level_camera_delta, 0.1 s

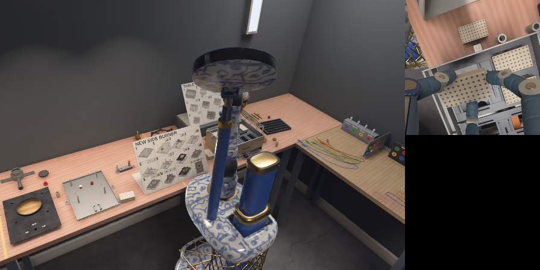R 233 1033 1548, -25 96 -9, 24 16 96, 47, tips 0 -33 146, 25 14 146, -28 16 146. Base. Camera 1202, 5 57 82, 100 -8 0

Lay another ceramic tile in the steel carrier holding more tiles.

R503500499500500500485t500509498i494496498m510492497 B500500500
